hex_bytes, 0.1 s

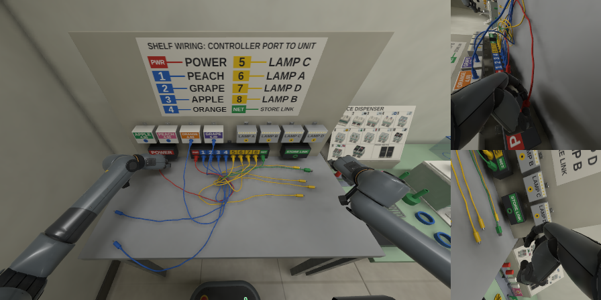R 458 480 356, 52 81 27, -24 -17 96, 16, tips 17 24 108, 26 69 109, 6 43 74, -13 40 66. L -317 570 493, -15 67 72, -99 -10 -12, 4, tips 17 -31 107, 25 -57 109, 6 -46 63, -14 -43 56. Base. Camera 621, 0 70 71, 100 0 0

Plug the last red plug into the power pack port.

800800800800800800D688008008008008008008008008008008008007E67F081D800800800FFF800800800800800800800800800800800800800800800
